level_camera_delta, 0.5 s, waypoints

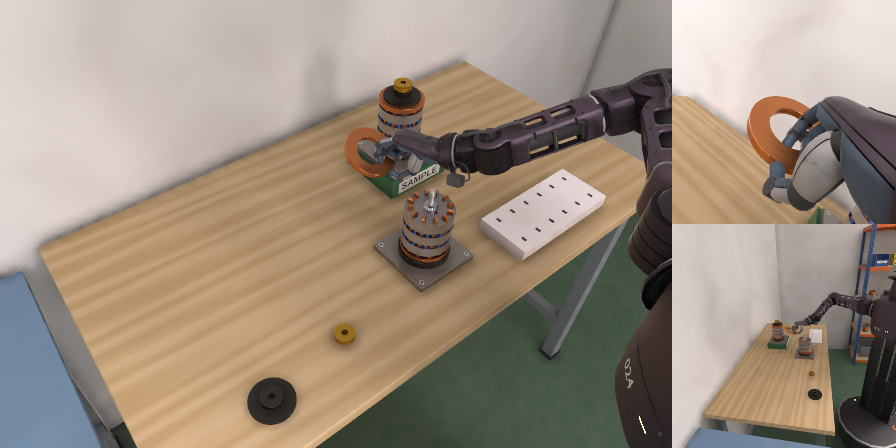R 86 665 785, -59 80 10, -66 -55 52, 9, tips 15 24 91, 15 53 92, 5 38 52, -8 36 47, -18 35 43. Base. Camera 891, 0 72 69, 100 0 0

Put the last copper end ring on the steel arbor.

R502500500500500500491t502520489i505480484m500500500r500500500l500500500 B393520498
